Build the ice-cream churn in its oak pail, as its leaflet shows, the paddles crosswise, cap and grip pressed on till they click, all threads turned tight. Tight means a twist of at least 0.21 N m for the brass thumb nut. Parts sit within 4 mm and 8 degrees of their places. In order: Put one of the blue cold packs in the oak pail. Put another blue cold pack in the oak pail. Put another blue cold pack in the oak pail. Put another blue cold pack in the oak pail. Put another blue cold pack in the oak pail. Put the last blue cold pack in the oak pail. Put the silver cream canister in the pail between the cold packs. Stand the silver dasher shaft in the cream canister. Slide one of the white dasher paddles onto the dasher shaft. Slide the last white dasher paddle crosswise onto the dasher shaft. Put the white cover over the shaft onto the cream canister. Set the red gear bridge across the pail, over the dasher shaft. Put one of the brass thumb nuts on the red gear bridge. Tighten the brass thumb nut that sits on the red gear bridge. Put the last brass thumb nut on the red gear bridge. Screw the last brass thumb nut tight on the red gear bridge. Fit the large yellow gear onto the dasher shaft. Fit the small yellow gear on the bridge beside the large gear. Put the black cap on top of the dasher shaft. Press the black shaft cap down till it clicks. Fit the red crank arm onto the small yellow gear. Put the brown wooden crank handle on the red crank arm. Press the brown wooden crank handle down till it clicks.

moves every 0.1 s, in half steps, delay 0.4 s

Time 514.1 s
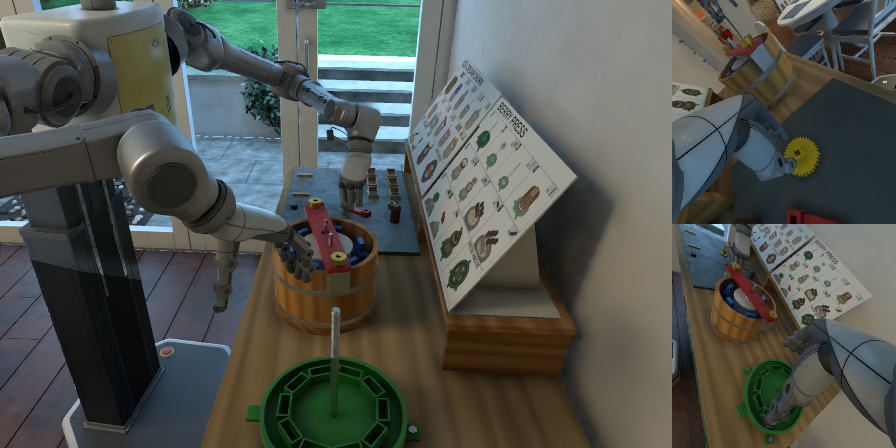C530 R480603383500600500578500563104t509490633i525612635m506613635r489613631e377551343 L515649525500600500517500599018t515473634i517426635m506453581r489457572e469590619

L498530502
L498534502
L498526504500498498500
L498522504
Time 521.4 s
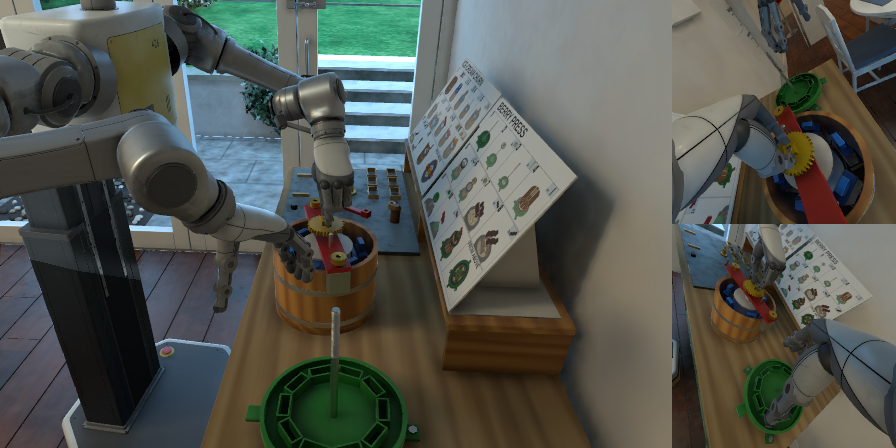C530 R480603383500600500578500563104t509490633i525612635m506613635r489613631e377551343 L503615452501600500476500597007t516468634i518438635m507451567r489454560e497589562

L498506502
hold
hold
hold
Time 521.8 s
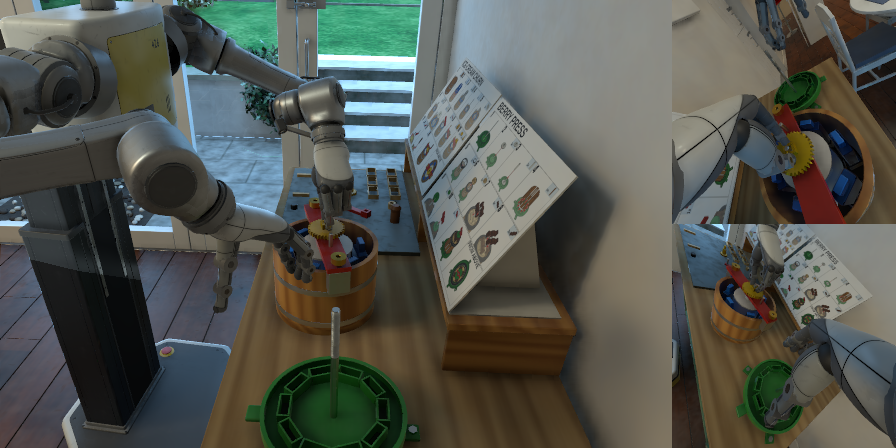C530 R480603383500600500578500563104t509490633i525612635m506613635r489613631e377551343 L503617453501600500476500597007t516468634i517437635m507451567r489454560e496590563

hold
hold
L498498504
hold
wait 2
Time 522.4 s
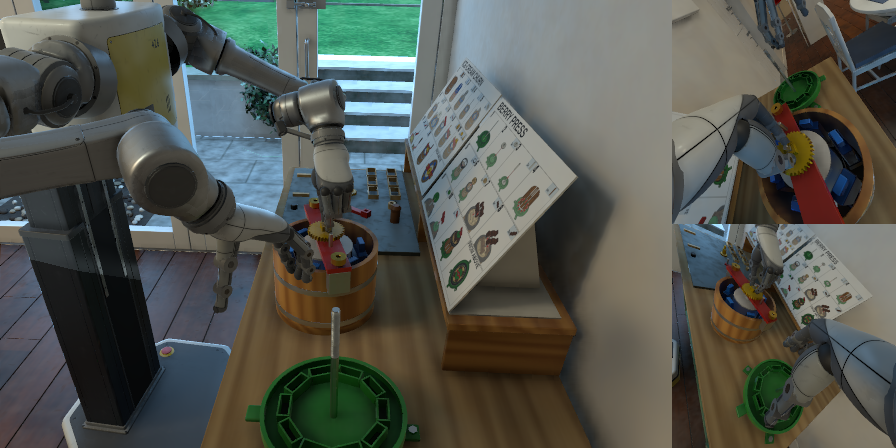C530 R480603383500600500578500563104t509490633i525612635m506613635r489613631e377551343 L503618452501600500475500597007t516468634i517437635m507451567r489454560e496590563

Lt502492498i501508498
Lt500501500i500501500
Li500499500
hold
Lt500500499i500499500
Lt500501500
Lt499505500i499495500m500500501
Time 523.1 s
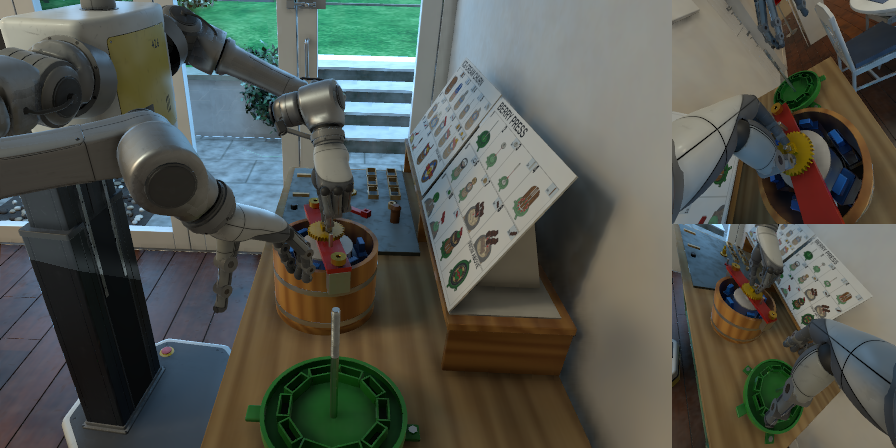C530 R480603383500600500578500563104t509490633i525612635m506613635r489613631e377551343 L503618453501600500475500597009t515469634i517436636m507451567r489454560e496590563

Lt499505500i499490499m500500502r500502505
Lm500502508
Lt500500501i500495500m500502509r500501506
Lt500498500m500501505r500501506
Li500501500m500500502r500501506
Lt500498500m500500502
